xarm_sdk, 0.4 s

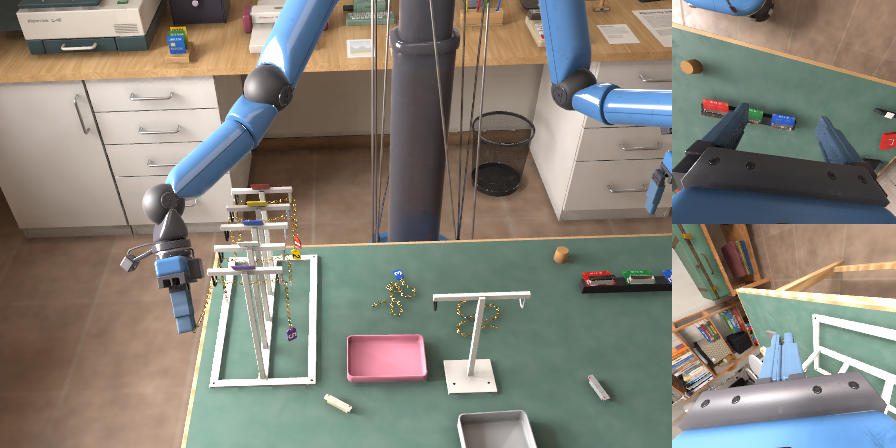R 684 -555 136, 70 13 -70, -71 4 -71, 5. L 464 432 154, 0 0 -100, 0 100 0, 94. Base. Camera 1489 -307 1055, -75 3 -66, 6 100 -3
right.set_servo_cartesian([683.8, -555.1, 136.0, -134.7, 6.9, -86.1])
right.set_gripper_position(41)
left.set_servo_cartesian([464.3, 432.3, 154.5, 180.0, 0.0, -180.0])
left.set_gripper_position(850)
base.move(0.0, 0.0, 0.0)

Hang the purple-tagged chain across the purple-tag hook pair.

right.set_servo_cartesian([683.9, -555.2, 135.7, -134.7, 6.9, -85.6])
right.set_gripper_position(213)
left.set_servo_cartesian([464.3, 432.4, 154.5, 180.0, 0.0, -180.0])
base.move(0.0, 0.1, 0.0)
